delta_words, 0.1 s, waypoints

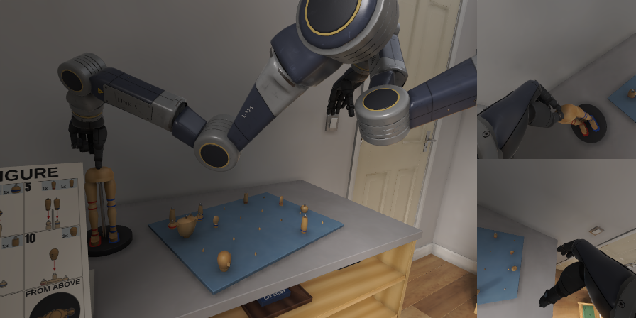R 324 25 834, 0 100 0, -19 0 98, 96, tips 15 -12 123, 21 106 124, 4 106 125, -13 107 122, -28 104 102. L -350 169 640, 0 100 0, 51 0 -86, 0, tips 15 -38 125, 16 -55 127, 6 -44 74, -10 -40 66, -21 -39 60. Base. Camera 394, 1 22 97, 100 -4 0

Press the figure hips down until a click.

R left 1 L down 9 near 1 tipaway 0t501493497i501507497m501500499r500500498l500500499 B501500500
